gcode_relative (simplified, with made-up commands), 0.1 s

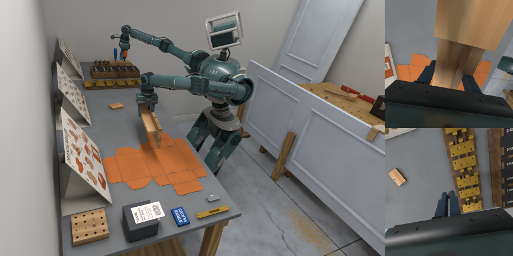R 411 -711 258, 17 -2 -99, -10 -99 1, 6. L 489 10 177, 0 -1 -100, -99 16 0, 58. Base. Camera 977 1194 889, -48 -71 -52, -86 49 14

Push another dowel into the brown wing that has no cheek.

T1 G91 G1 X0.0 Y0.0 Z0.0 A0.0 B0.0 C0.0 S0.0
T2 G91 G1 X0.0 Y0.0 Z0.0 A0.0 B0.0 C0.0 S17.8
M100 (base) 0.5 -3.6 -0.4
